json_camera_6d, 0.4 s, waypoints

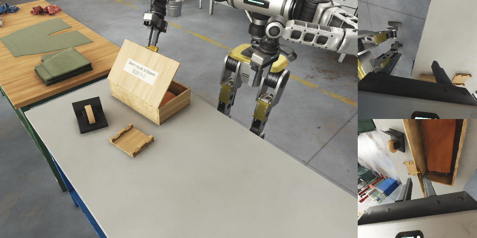R -125 -325 1144, -24 96 11, 55 4 83, 28. L 303 -153 993, -5 70 71, -75 44 -49, 79. Base. Camera 780, 0 -76 -66
{"right": {"position": [-0.125, -0.325, 1.144], "rotation": [-0.800, -0.261, 0.540, 0.550, 0.039, 0.834], "gripper": 0.028}, "left": {"position": [0.303, -0.153, 0.993], "rotation": [0.658, 0.558, -0.506, -0.751, 0.438, -0.494], "gripper": 0.079}, "base": [0.000, 0.000, 0.000]}

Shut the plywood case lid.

{"right": {"position": [-0.104, -0.318, 1.181], "rotation": [-0.810, -0.254, 0.528, 0.524, 0.089, 0.847], "gripper": 0.028}, "left": {"position": [0.303, -0.153, 0.993], "rotation": [0.658, 0.558, -0.506, -0.751, 0.437, -0.494], "gripper": 0.079}, "base": [0.000, 0.000, 0.000]}
